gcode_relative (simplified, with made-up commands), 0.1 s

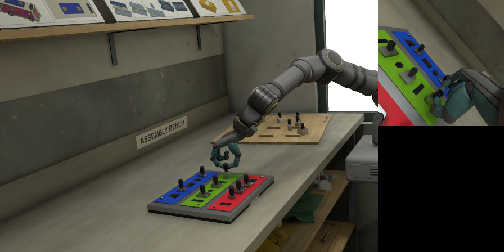R 425 493 49, 3 4 -100, 99 13 3, 3, tips 16 27 91, 16 47 92, 6 38 55. Base. Camera -131 1539 433, 52 -83 -21, -85 -51 -10

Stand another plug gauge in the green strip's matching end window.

G91 G1 X0.2 Y0.1 Z-2.3 A0.0 B0.0 C0.0 S0.5
